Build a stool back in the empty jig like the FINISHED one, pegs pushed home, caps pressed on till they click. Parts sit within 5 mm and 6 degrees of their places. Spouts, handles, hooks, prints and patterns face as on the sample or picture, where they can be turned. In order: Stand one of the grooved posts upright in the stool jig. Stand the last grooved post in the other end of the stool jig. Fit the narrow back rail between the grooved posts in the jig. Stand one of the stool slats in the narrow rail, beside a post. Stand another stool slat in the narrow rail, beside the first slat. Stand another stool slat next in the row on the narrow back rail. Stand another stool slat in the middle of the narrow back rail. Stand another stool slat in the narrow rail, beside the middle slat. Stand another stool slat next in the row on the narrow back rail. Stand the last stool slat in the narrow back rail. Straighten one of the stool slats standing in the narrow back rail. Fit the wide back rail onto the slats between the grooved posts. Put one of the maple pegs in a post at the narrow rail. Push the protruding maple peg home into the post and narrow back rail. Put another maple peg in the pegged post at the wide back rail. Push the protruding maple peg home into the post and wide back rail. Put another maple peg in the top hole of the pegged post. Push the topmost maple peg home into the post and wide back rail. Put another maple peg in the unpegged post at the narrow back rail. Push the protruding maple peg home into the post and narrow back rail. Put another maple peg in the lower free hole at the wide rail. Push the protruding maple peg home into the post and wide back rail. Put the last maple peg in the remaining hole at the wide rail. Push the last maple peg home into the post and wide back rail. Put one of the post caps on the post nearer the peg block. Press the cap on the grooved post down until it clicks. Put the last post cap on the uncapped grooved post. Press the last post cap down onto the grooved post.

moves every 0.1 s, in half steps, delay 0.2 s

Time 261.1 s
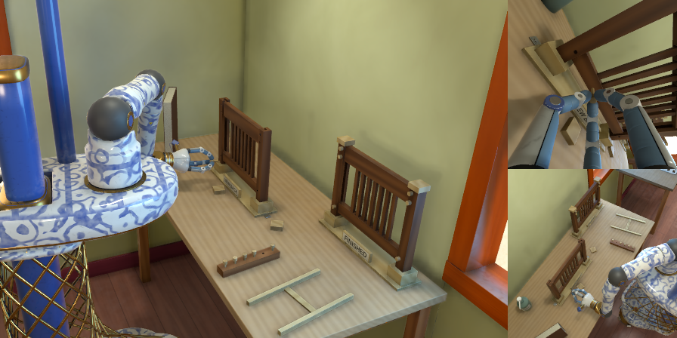C526 R471713694591514539540443428007t500490646i510506646m490506645e428625642

R498514548513494491500
R508506529506496496500
R511502514
hold
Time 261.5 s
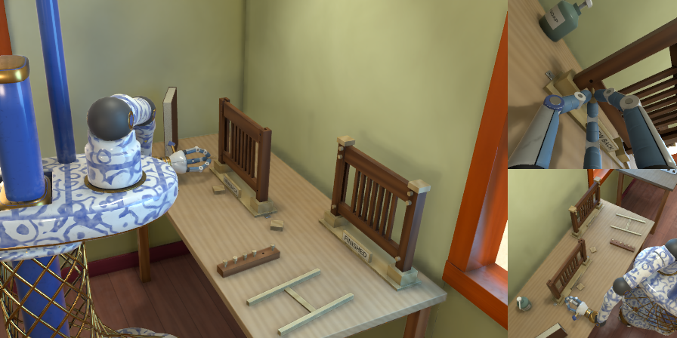C526 R468716708591501542537450422007t500490646i510506646m490506645e420646640

hold
R502498501500498500500
hold
R500500500
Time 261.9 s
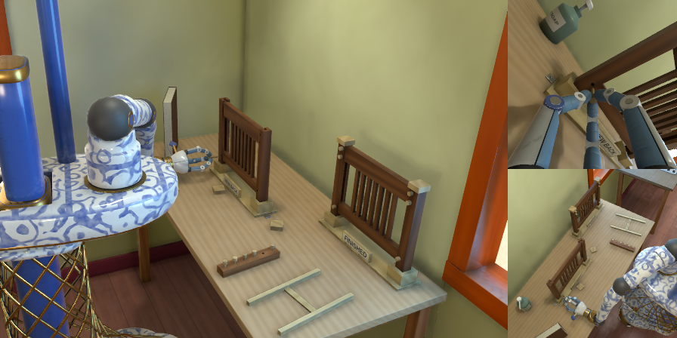C526 R469716709590500543538450422007t500490646i510506646m490506645e421647639

hold
Rm520490488
hold
R504498502501500498500
R507500504502500496500
R509500504502498496500
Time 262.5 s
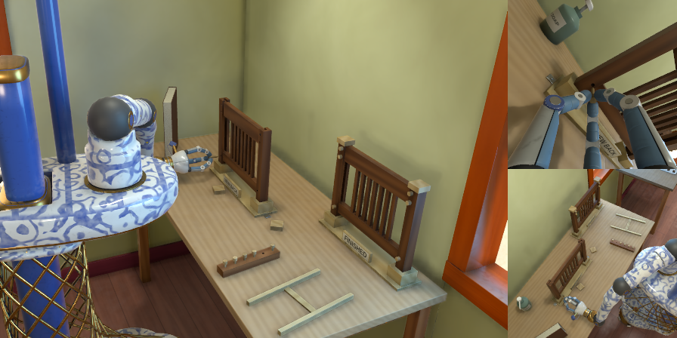C526 R469716709590500544538450422007t500490646i510506646m490507646e421647639

R506500505502498496500
hold
R502500501
hold
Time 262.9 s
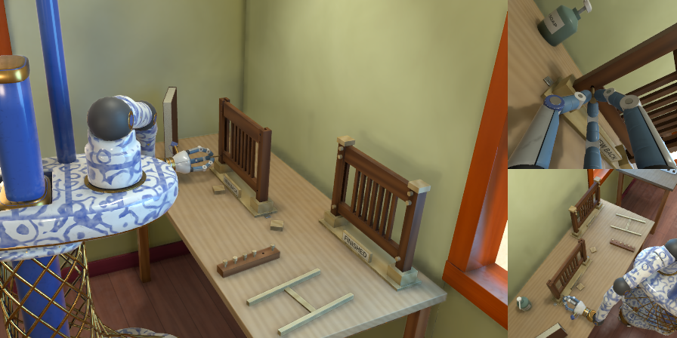C526 R471716710590497544537450422007t500490646i510506646m490507646e421650638

hold
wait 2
R502498501500502500500
R504498502499504502500
R504500502
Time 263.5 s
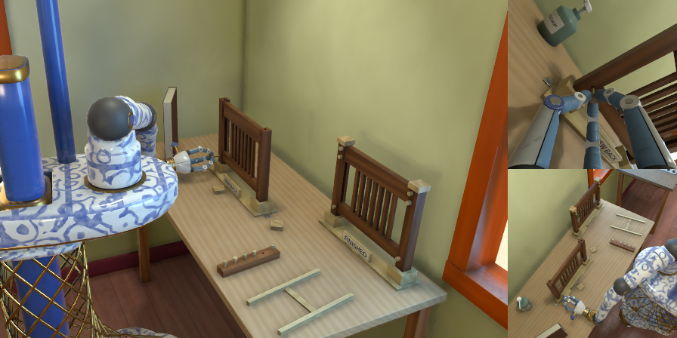C526 R471716710590497544537450422007t500490646i510506646m490507646e421650638

R507498504499502502500
R511498505
R513498506499500502500
R513498506
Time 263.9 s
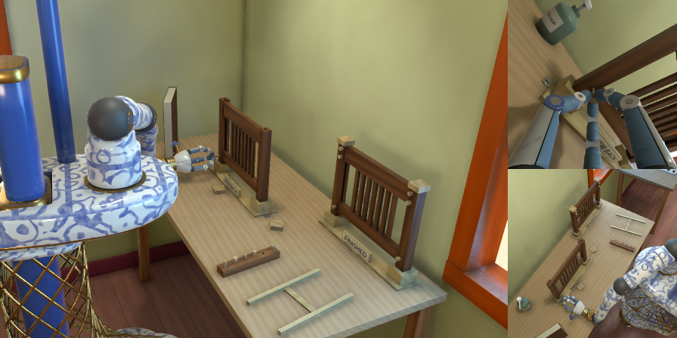C526 R472716711591498542536450421007t500490646i510506646m490507646e421650638

R509498504499500502500
hold
hold
hold
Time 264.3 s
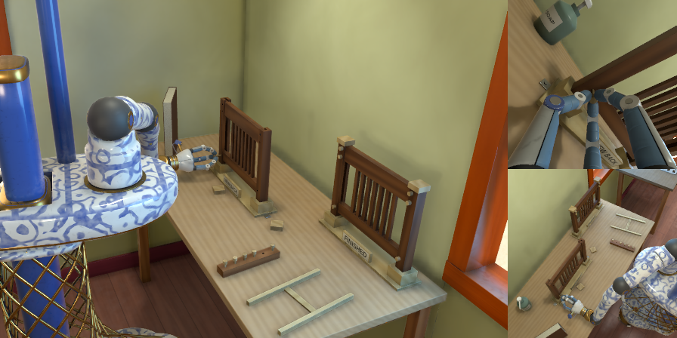C526 R474716712591500542536450421007t500490646i510506646m490507646e422650638

R501500498t500507496i489494494m511494494
Rt500499500i499500500m501500500
Ri501500500m499500500
R498498499t500499500i501501500m499501500
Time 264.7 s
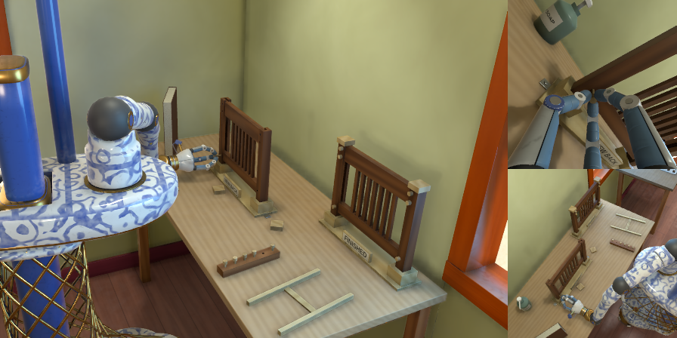C526 R474716712591500542536450422007t500490646i510506646m490507646e423650638

R491498496499500502500t500499499i501501499m498501499
R482498491t500498499i502501499
R479498488499500502500m498501500
R481498488t500497500m499501500
R489500495t500497501i501501501m499500501
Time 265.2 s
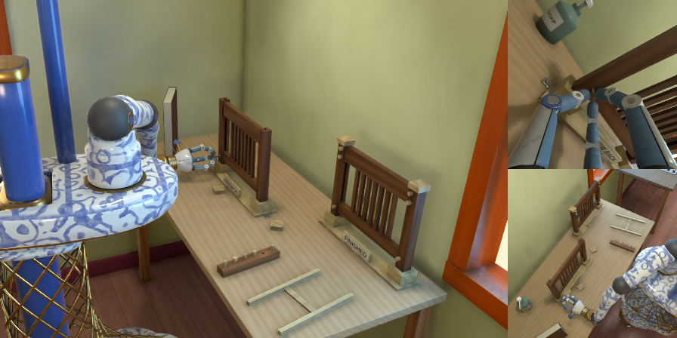C526 R472716711591501542537450422012t500487645i512507646m487508646e422648639

R496500498
hold
Rt500501501i498499500m502499500
Rt500504501i496497500m504497500
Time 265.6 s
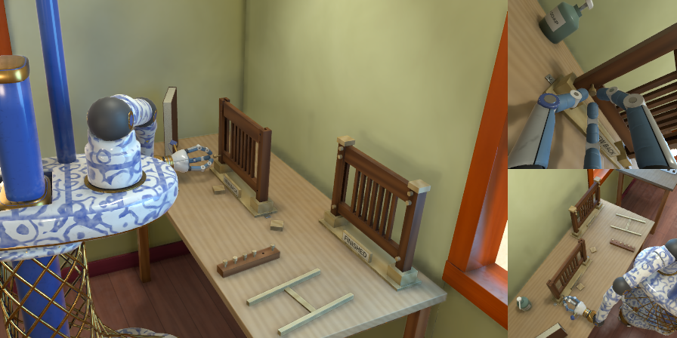C526 R469716709591501542537450422017t500484646i514508646m486508647e421647639

Rm504497500
Rt500505500i496497500m504497500
Rt500506500i496498500m505497500
Rt500506500i496498500
Rt500506500i495498500m505497500
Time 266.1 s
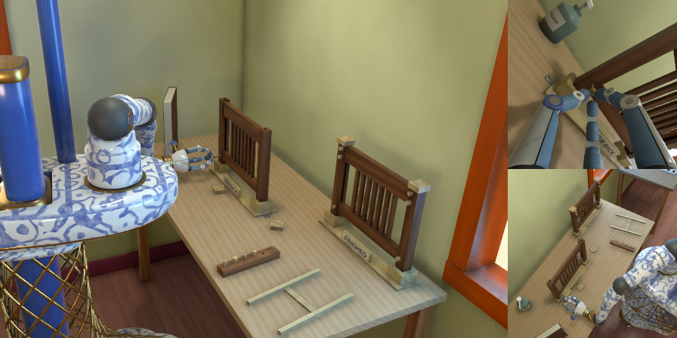C526 R469716709591501542537450422008t500488647i511506647m490506647e421647639

Ri495497500m504498500
R502498501t500504498i497498498m504498498
R509498504t500506497i494496496m507496496
R516500508i494496496
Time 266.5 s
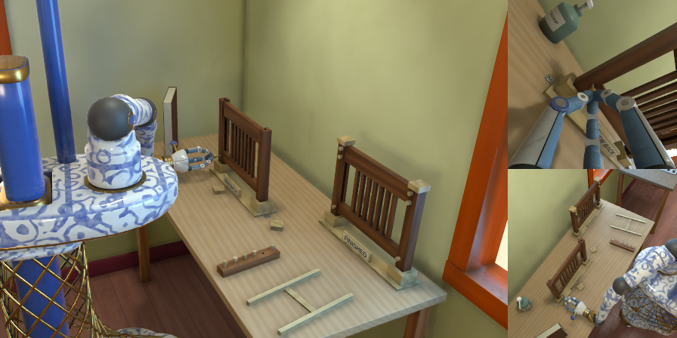C526 R469716709591501542537450422000t500493648i507505648m493504648e421647639

R520500510
R521498511
R526498511t500509495i490494494m511493493
R526498511t500510495i489493493m512493493
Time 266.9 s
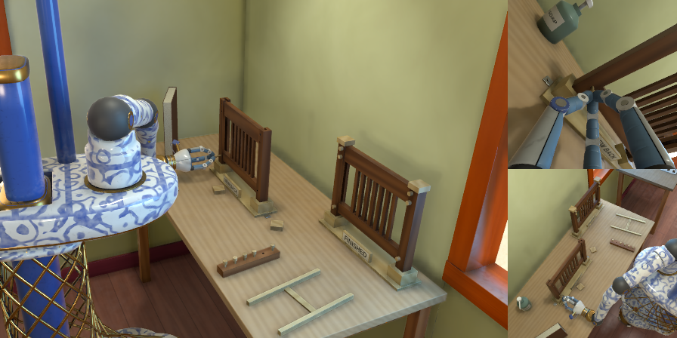C526 R472716711591501542537450422000t500493647i507504647m494504647e422647639

R521500508t500511494i488493492m513492492
R514500507500498500500t500512494i487492492m514491491
R514498507t500512494i486491491m515491491
R516498508t500513493i485490490m516490489
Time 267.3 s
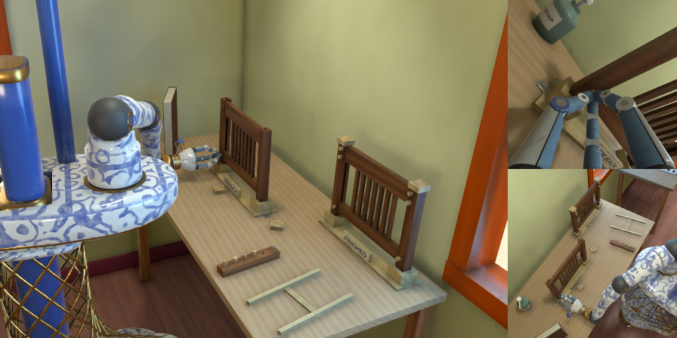C526 R476716712591501542537450422000t500494647i506504647m494504647e424649638

R520498510t500513493i484490489m517489489
R523498512t500514492i483489488m518488488
Rt500515492i482488488m519488487
Rt500515491i481488486m520487486
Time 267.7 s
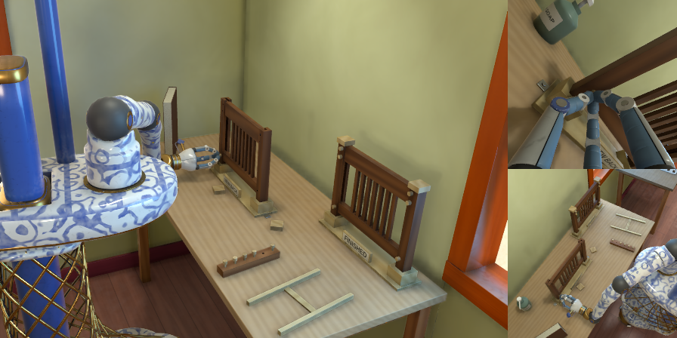C526 R476716712590502543538450422000t500495647i506505647m494505647e424649638

Rt500516491i480487486m521486485
Rt500517490i479486485m522486484
R521498511t500518489i478486483m523485483
R511498505i477485483m524485482
R496496494499500502500t500519488i476485482m525484481
R484496474496500503500t500520488i475485481m526484480
R475496452492500507500t500521487i475485480
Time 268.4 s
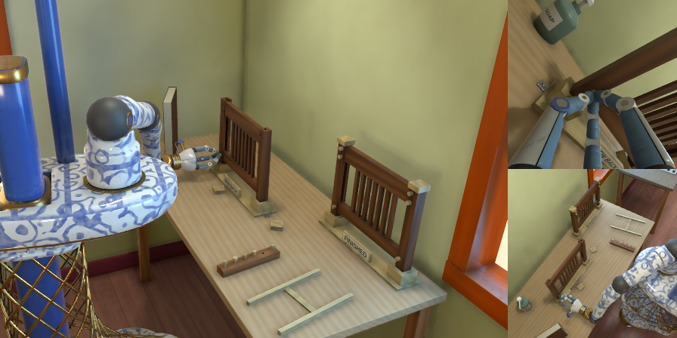C526 R476716712590502543538450422000t500495647i506505647m494505647e424649638

R494494428484500514500t500513491i483490487m517489486
R522492406477500520500t500498497i498498495m502498495
R538492396475500523500t500488500i509505500m490504500
R543492396472500524500t500487500i510506500m489506500
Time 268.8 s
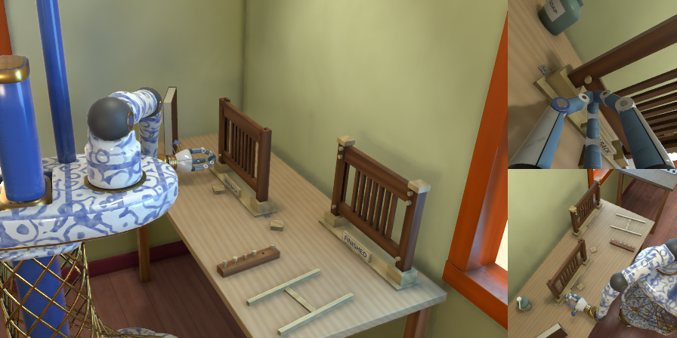C526 R473715703590510543541447426000t500495647i506504647m495504647e427636641

R545492397472498524500t500490501
R546494398472498524500i505503501m495503501e556414477
R546494398472498524500e555422471
R546494398474496525500
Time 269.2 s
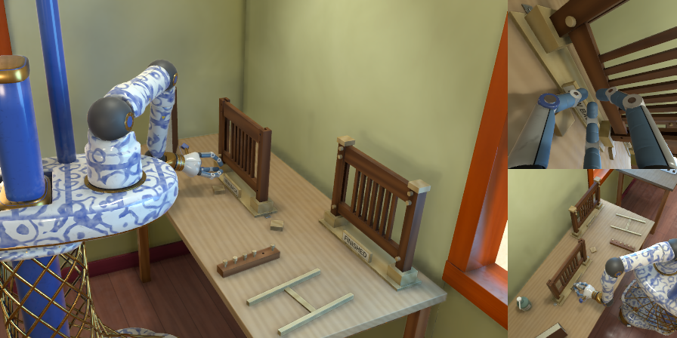C526 R481715681585534541553442438018t500482646i514508646m486508646e440614640

R546494398473494527500
R546494398473494527500
R548494399473492527500
R548496399473492527500
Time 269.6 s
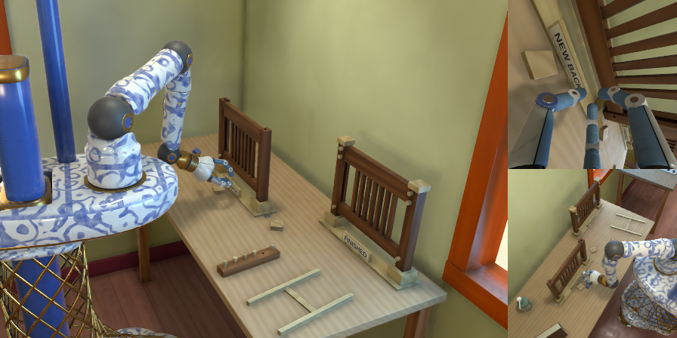C526 R491714659574556536566443452021t500481646i516509646m484509647e452598632

R547496401476492526500
R546494402478490527500
R546496402477490529500
R547496401477490529500
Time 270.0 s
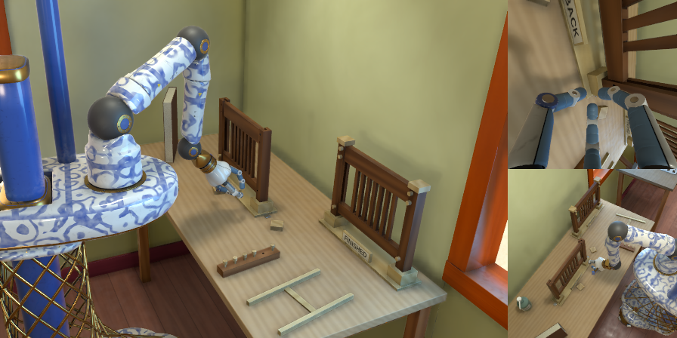C526 R500714637560575528580449467021t500481646i516509646m484509647e465585618

R546496402479488528500
R546496402479486528500
R548498403479486528500
R547498405481488529500
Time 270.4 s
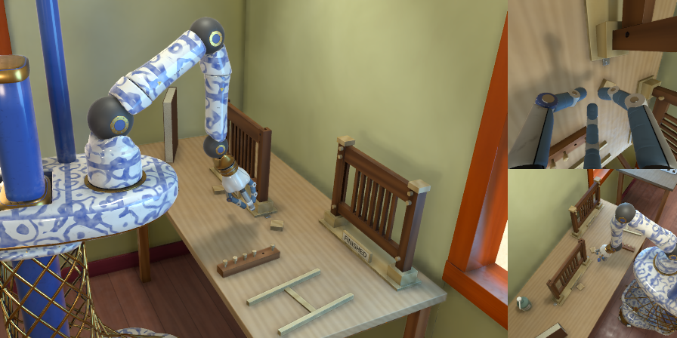C526 R510713615540590519591463482021t500481646i516509646m484509647e476576599

R548498403483488530500
R547500405483488530500
R543504414484488528500
R536508428487490522500
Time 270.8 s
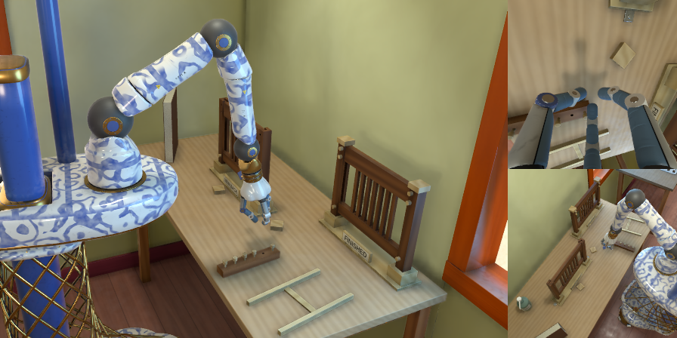C526 R519713593519598509598482495021t500481646i516509646m484509647e485574578

R520516454493494514500
R508518479496496507500
R503512495
hold
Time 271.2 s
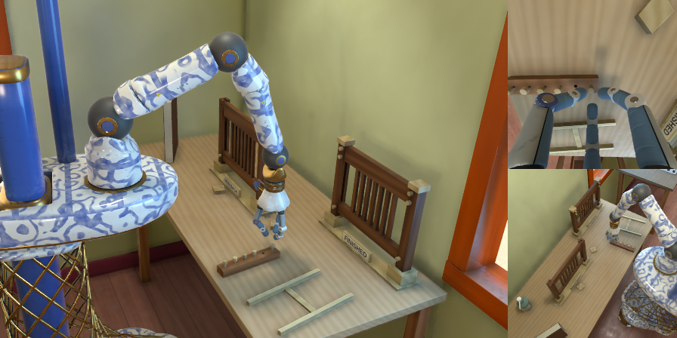C526 R526715577502600501600498504021t500481646i516509646m484509647e491580565

hold
R500500500
hold
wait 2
R500508500
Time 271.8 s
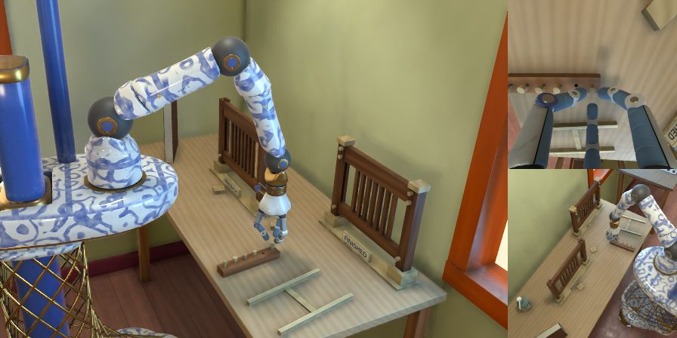C526 R527717576501600500600499505021t500481646i516509646m484509647e492581565

R502516501
R502522501500502500500
R500526500
R499522502
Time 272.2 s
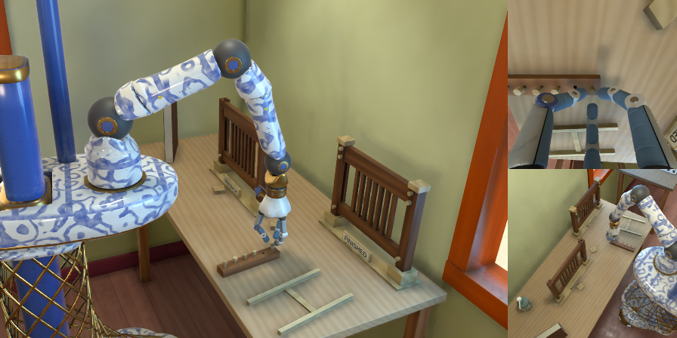C526 R527719576501600500600499505021t500481646i516509646m484509647e493583565

R500514500
R500508500
hold
hold
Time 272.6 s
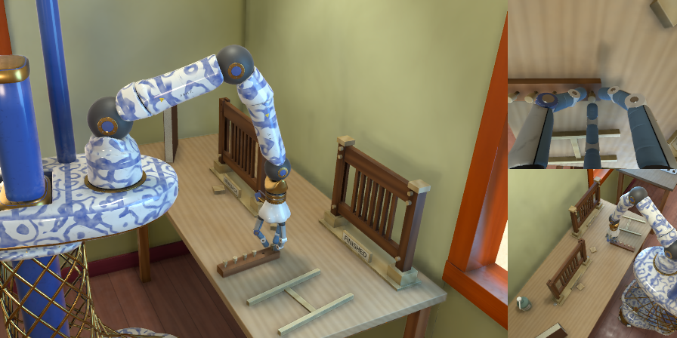C526 R527724577501600500600499504021t500481646i516509646m484509647e494587566

Rt500502500i498499500m503498500
Rt500504500i496498500m505497500
Rt500504500
Rt500504500i496497500m505497500
Rt500504500i496497500m505497500
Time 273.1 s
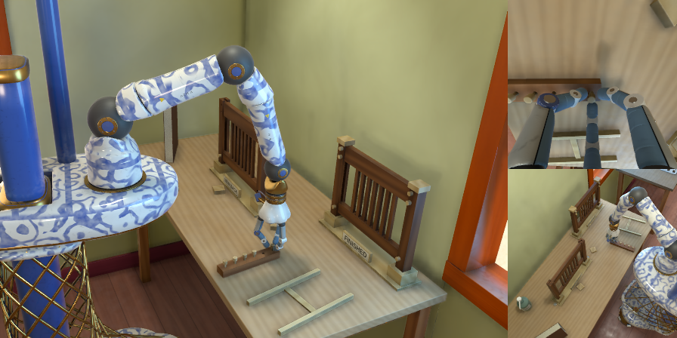C526 R527724577501600500600499504016t500484646i514508646m487508647e494587566

Rt500504500i496497500m505497500
Rt500502499i497498498m504498498
Rt500508495i489493493m512493492
Rt500514492i481489487m520489486
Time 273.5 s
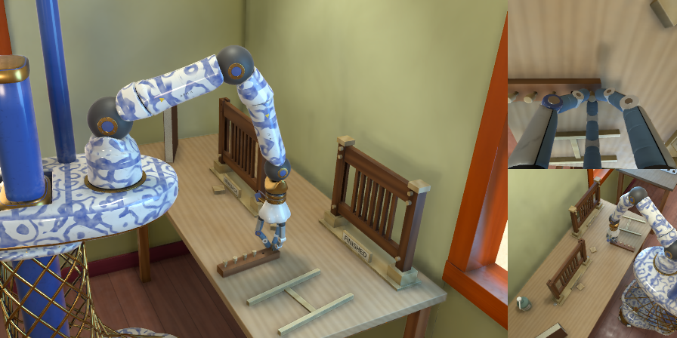C526 R527724577501600500600499504009t500487647i511507647m490506648e494587566

Rt500517490i479489485m521488484
Rt500516491i480489486m520488485
hold
Ri481489487
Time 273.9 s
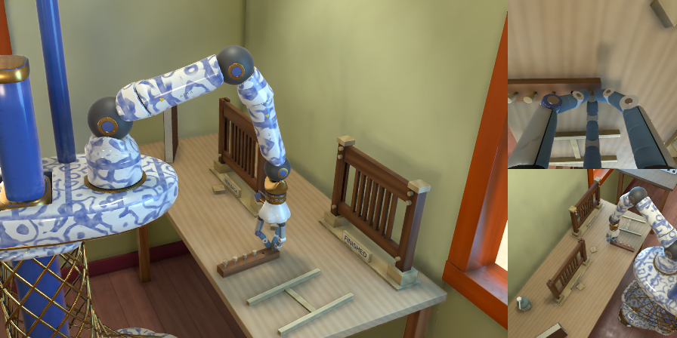C526 R527724577501600500600499504007t500488646i510506646m491505646e494587566

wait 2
R500486500
R499470502
R492458512502502496500
R485454526504504491500
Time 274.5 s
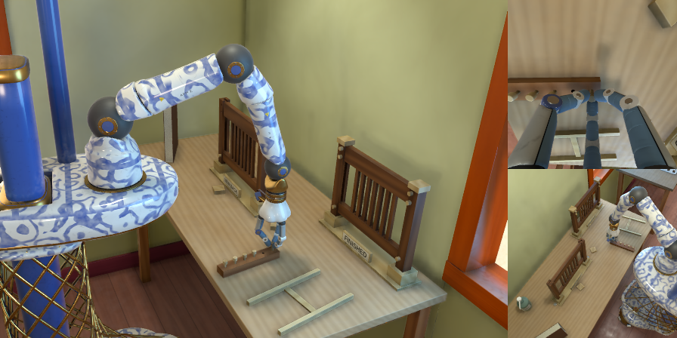C526 R527722577501600500600499504006t500488646i510506646m491505646e494586566

R472456551508506484500
R461460574512510479500
R457464586515512474500
R454468589516512472500
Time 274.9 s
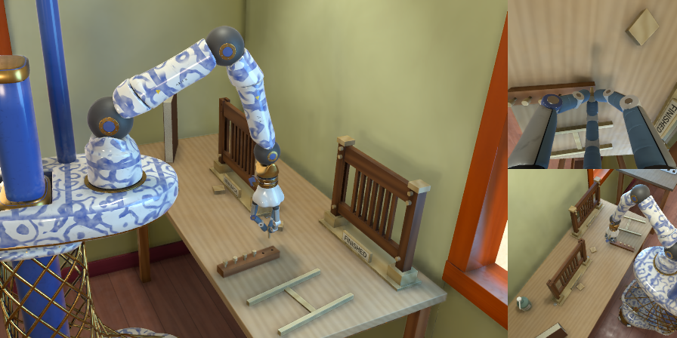C526 R523712585510599504599490500006t500488646i510506646m491505646e488576570

R454470589517512475500
R454470589517512475500
R455470587518512473500
R455470590520512474500
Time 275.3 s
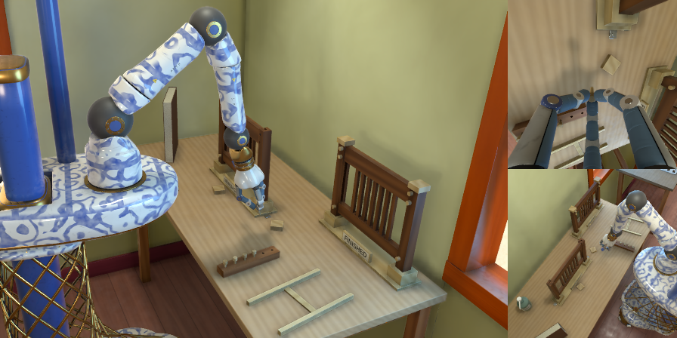C526 R514705605531594514595471488006t500488646i510506646m491505646e477568586

R454470589520512474500e432496573
R455472587520510474500e429502572
R454472589521510475500
R455472590521510475500
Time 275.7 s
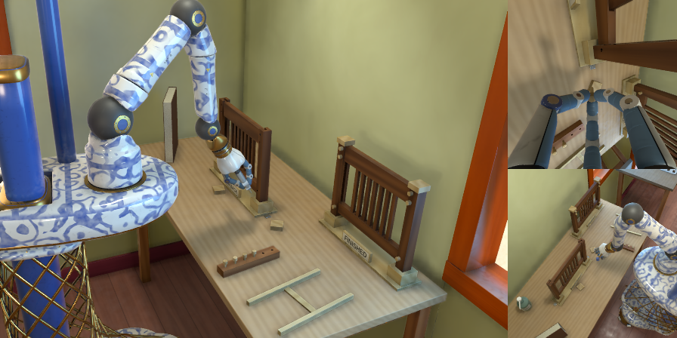C526 R504698625550583523586456474006t500488646i510506646m491505646e463565603

R455472590521508475500m519487486
R455472590521508475500
R455472590523508476500
R455472590523508476500
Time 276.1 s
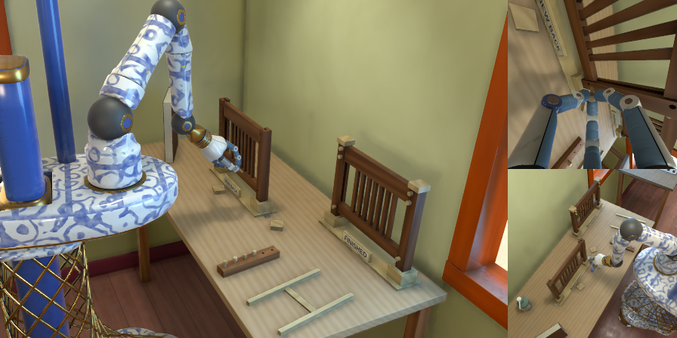C526 R495691645566568531574446461006t500487646i510506646m491505646e448567616

R455472590523508476500
R455472590523506476500
R454474589525504477500
R455474590525504477500
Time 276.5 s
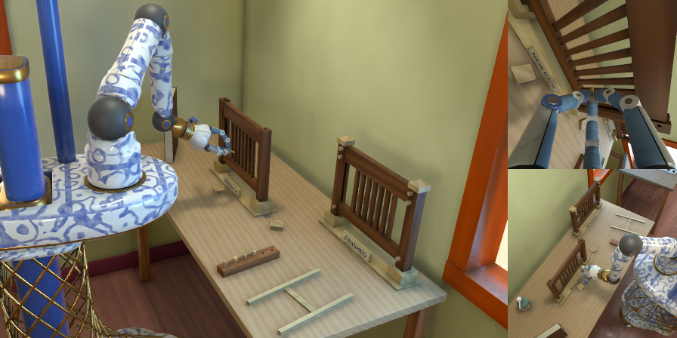C526 R486685665579549537561442447006t500487646i510506646m491505646e435573625

R455472590526504475500
R455474591526502475500
R455474591525502477500
R458474589527500478500
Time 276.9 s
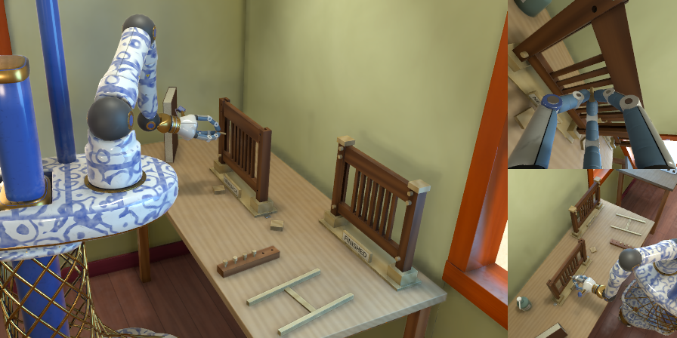C526 R476678685587527541548443434006t500487646i510506646m491505646e424582633

R466476581523498480500
R477480569518498482500
R495488547513498488500
R509494527
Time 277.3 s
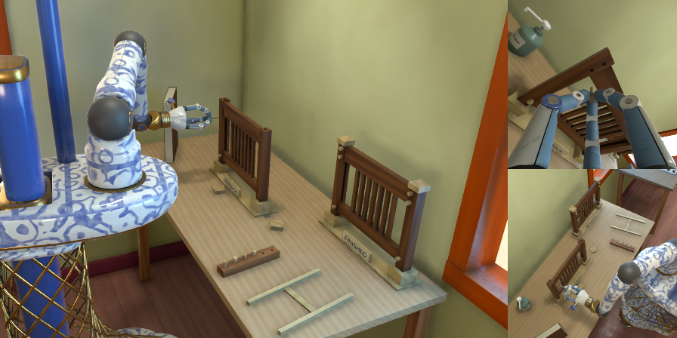C526 R468672704591506542539448424006t500487646i510506646m491505646e416595639

R512496513
hold
R500500500501500498500
hold
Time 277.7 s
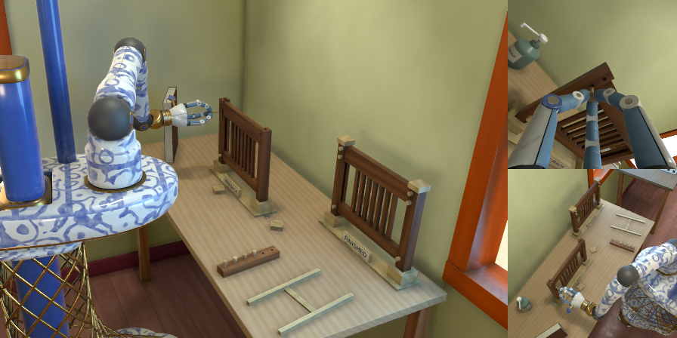C526 R469671709590501543537450422006t500487646i510506646m491505646e415600640

hold
hold
R504500500500498500500e496500500
R509502500501496498500
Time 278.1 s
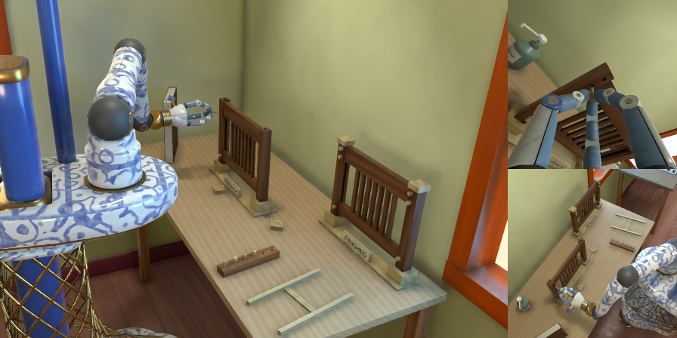C526 R469671709590500543537450422006t500487646i510506646m491505646e415601640

R509502500
R509500500501498498500i482488487
R506498501
hold
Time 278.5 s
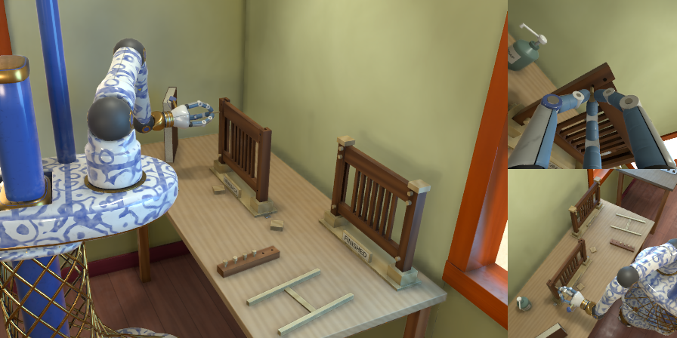C526 R470671709590499544538450422006t500487646i510506646m491505646e415601640

R501500498
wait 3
R502498501
R506498501499498502500
R510498503
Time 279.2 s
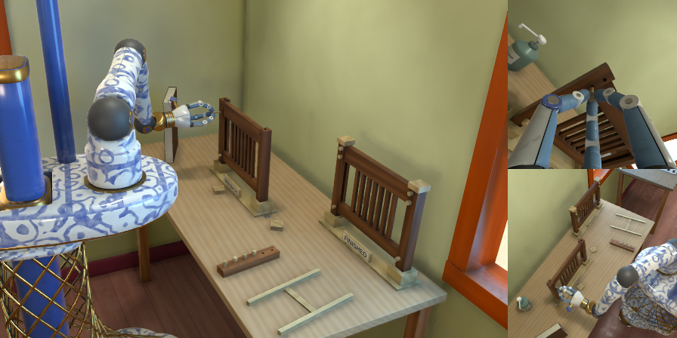C526 R471671709589498545538450422006t500487646i510505646m491505646e415601640

R509500504
R510500507499500502500
R513498506
R513498504498500504500
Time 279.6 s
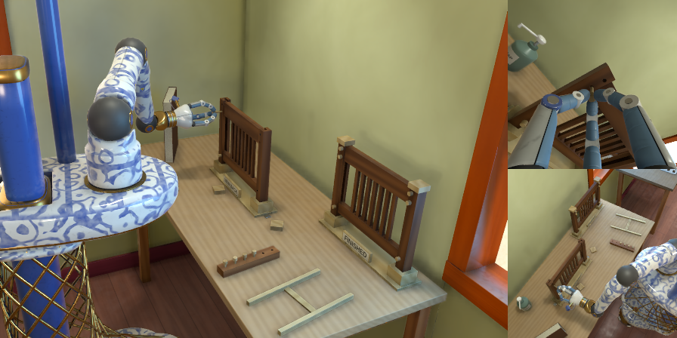C526 R473671710589499545539450423006t500487646i510505646m491505646e416601640

R513498504
hold
hold
R504500502
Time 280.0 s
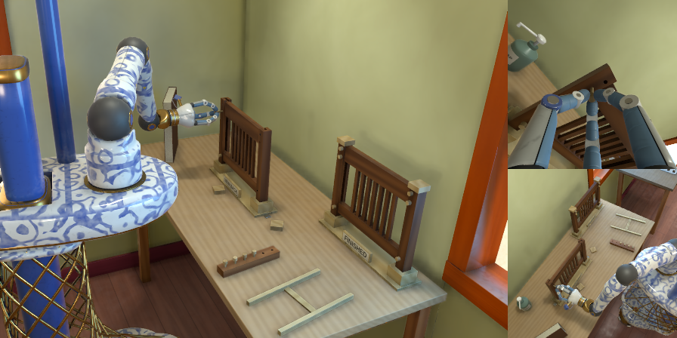C526 R474671711589501545540450423006t500487646i510505645m491505646e417600640

hold
hold
hold
R503498499t500508496i491494495m510493494
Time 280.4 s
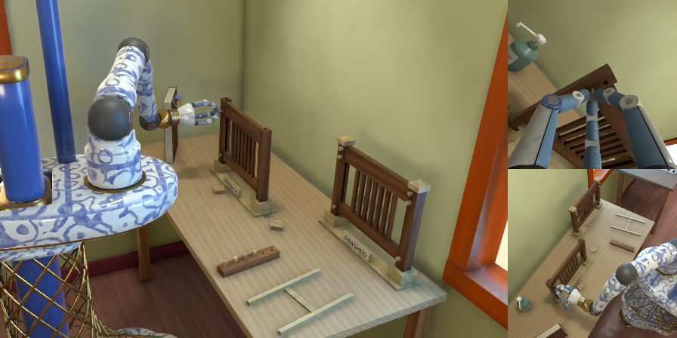C526 R475671711589502545540450423006t500487646i510505645m491505646e418600640

Rt500501500i499500500m501500500
R501500498t500499500i501500500m499500500
R498500499t500499500i501501500m499501500
R489500495500502500500t500498499i501501499m498501499
R476500490499502502500i501501499
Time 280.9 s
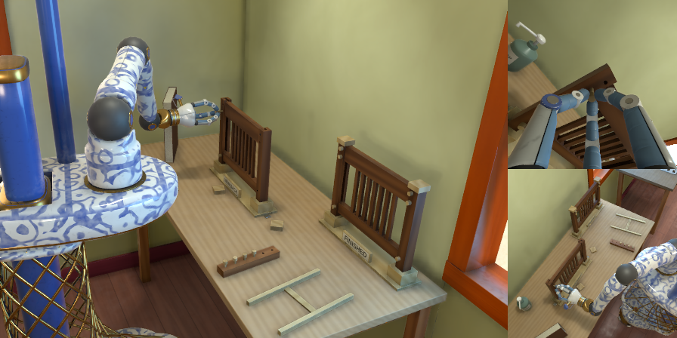C526 R475671711589502546540450423009t500486646i511506646m490505647e418600640

R472500488499502502500
R477500488500504500500m498501500
R487498494t500500501i502501501m497502501
hold
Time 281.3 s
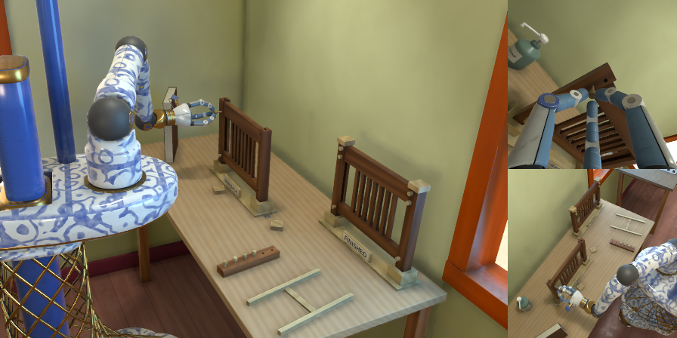C526 R471671709590503544540450423013t500484645i512507645m488506646e416599640

R500500500t500499501
Rt500502500i499500501m503499500
Rt500505500i497498501m505498500
Ri496498500m505497500
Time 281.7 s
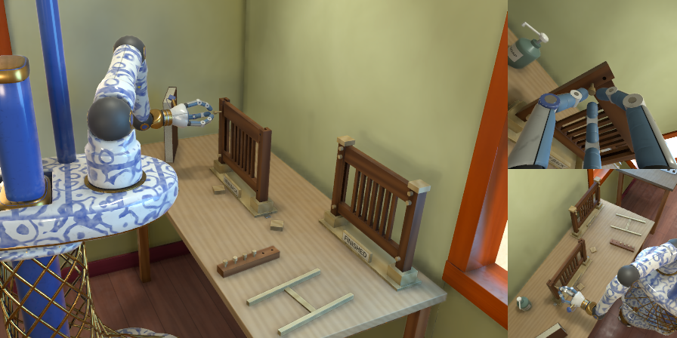C526 R469671709590502543539450422016t500484646i514508646m486508647e415599640

Rt500504500i495497500m505497500
Rt500505500i495497500m505497500
Ri495498500m505497500
Rt500505500i495497499m505497499
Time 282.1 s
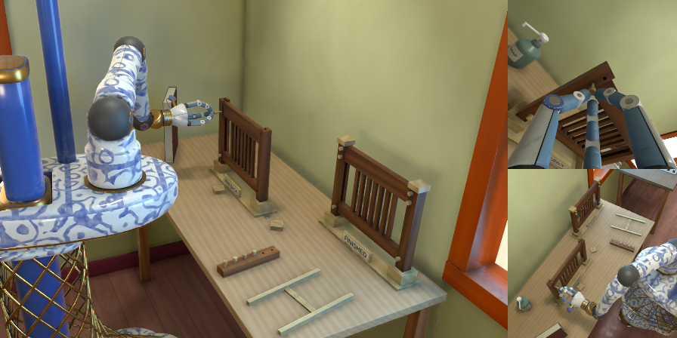C526 R469671709590502543539450422007t500489646i511506647m491506647e415599640

Ri497498499m502499499
Rt500504498i494497497m506496496
R507498504t500504498i494496497m507496497
R516498508m507496497
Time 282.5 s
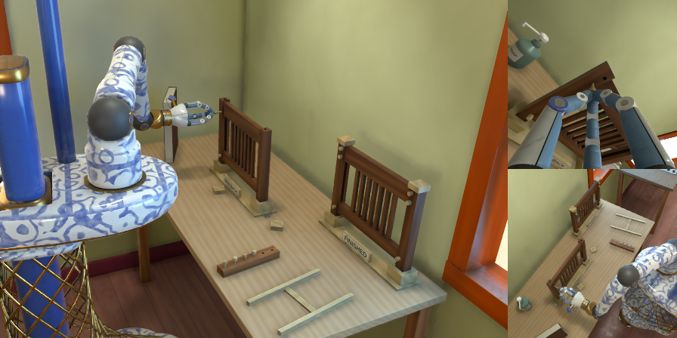C526 R469671709590502543539450422000t500492647i507504647m493504648e415599640

R520500510t500504498
R518500509i494497497
R519498507
R522498509t500510495i487493492m513492491
